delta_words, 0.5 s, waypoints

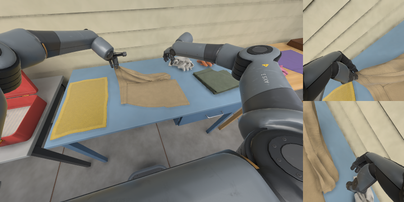R 135 419 718, 15 97 20, -60 -7 80, 38, tips 17 19 123, 26 73 125, 6 75 124, -15 77 121. L -239 392 614, -4 99 16, 25 17 -95, 0, tips 17 -41 124, 24 -57 126, 6 -58 125, -13 -49 121. Base. Head -14 52. Camera 1391, 0 78 62, 100 0 0

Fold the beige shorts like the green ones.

R left 5 down 53 near 1 tipnear 5 cw 15 tipleft 6 open 4t500499500i500503500m500502500r500500500 L right 0 tipaway 0 close 1t504470485i498521491m500512495r500500500 B500500500
